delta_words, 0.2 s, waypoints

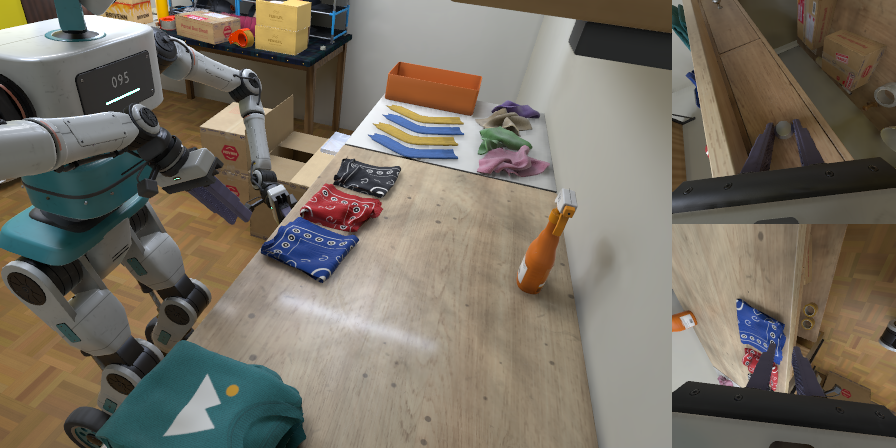R -157 517 728, 58 79 21, -79 48 38, 30. L -22 714 902, 52 22 -82, 11 94 32, 34. Base. Camera 1466, 5 58 81, 100 -9 0

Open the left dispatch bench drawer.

R right 0 L left 3 down 1 away 1 close 34
